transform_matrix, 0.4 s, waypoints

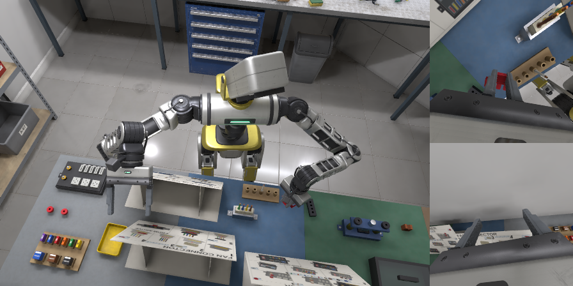R 499 -338 487, 82 -4 -57, -5 -100 0, 89. L 347 196 134, 9 -15 -99, -85 -52 0, 19. Base. Camera 767 -137 1229, -55 4 -84, 3 100 3
right matrix: 0.573 -0.048 0.818 0.499 -0.027 -0.999 -0.039 -0.338 0.819 0.000 -0.573 0.487; gripper: 0.089
left matrix: 0.516 -0.852 0.088 0.347 -0.840 -0.523 -0.145 0.196 0.170 0.001 -0.985 0.134; gripper: 0.019
base: 0.000 0.000 0.000

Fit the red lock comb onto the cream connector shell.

right matrix: 0.572 -0.047 0.819 0.499 -0.027 -0.999 -0.039 -0.338 0.820 0.000 -0.573 0.487
left matrix: 0.093 -0.996 0.015 0.326 -0.980 -0.094 -0.177 0.122 0.178 0.002 -0.984 0.115; gripper: 0.000
